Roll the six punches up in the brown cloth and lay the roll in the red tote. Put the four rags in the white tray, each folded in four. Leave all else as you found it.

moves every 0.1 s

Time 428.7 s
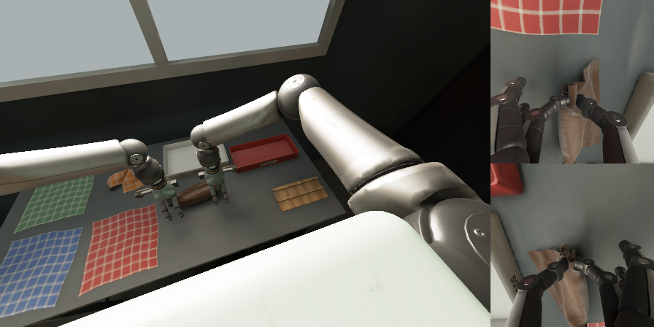C554 R471660338500600500529500404000t500488644i523578645m500506645r477578645e534550336 L425661322500600500471500596001t500512643i523422645m500494644r477422645e380549278 E482554

R501493499 L501493499
R501489499 L501488499
R501486499 L501485499
R502486498 L501486499
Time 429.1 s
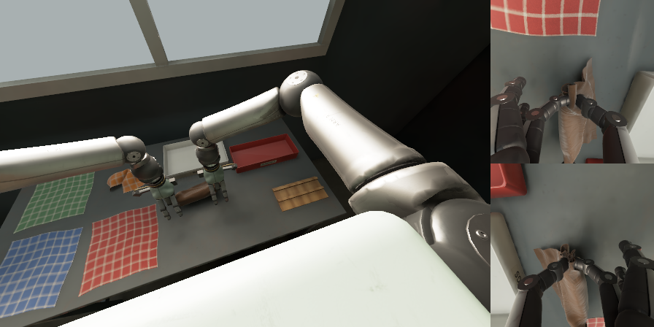C554 R471656337500600500529500404000t500488644i523578645m500506645r477578645e535548337 L425657322501600500470500596001t500512643i523422645m500494644r477422645e380547277 E482554

R502487498 L501487499
R502487499 L501486500
R501486499 L501486500
R501486499 L501486499
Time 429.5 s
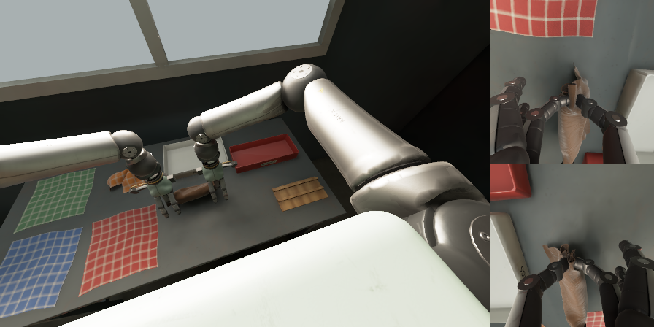C554 R471652337500600500529500404000t500488644i523578645m500506645r477578645e536545337 L425653322500600500470500596001t500512643i523422645m500494644r477422645e379544277 E482554

R502487498 L501487499
R502489498 L501488499
R501493499 L501492499
R501496499
